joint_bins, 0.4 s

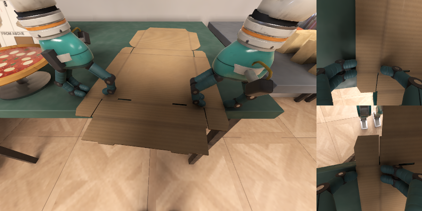R joints 67 56 -72 119 69 -78 -5, 369 -140 3, 2 7 -100, 12 99 8, 47, tips 0 -33 130, 12 31 131, -12 31 131. L joints 71 60 -74 112 -104 72 -28, 406 170 4, 0 -9 -100, -11 -99 9, 47, tips 0 31 130, 12 -32 131, -12 -33 131. Torso joints 471. Base. Head 0 50. Camera 184 0 217, 64 0 -77, 0 -100 0

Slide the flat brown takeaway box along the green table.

123 137 126 146 124 129 126 64 128 129 127 128 128 128 128 128 128 121 133 127 159 114 132 166 63 128 128 128 128 129 128 128 130 128 128 128 128 128 128 128
